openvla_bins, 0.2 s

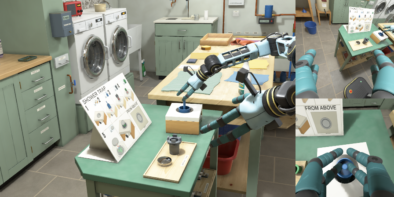R 169 -15 1662, -59 64 48, 36 -33 87, 6, tips 19 -11 131, 19 11 131, -19 12 131, -19 -12 131. L 181 51 780, -49 30 82, 67 -48 57, 112, tips 19 66 131, 19 -66 131, -19 -66 131, -19 66 131. Base. Camera 726, -4 -94 -34

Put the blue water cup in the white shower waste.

129 143 134 128 128 128 14 128 128 128 128 128 128 128 127 128 128 129 128 128 128 128 128 128 128 255 128 128 128 128 128 128 128 128 128 128 128 128 128 128 128
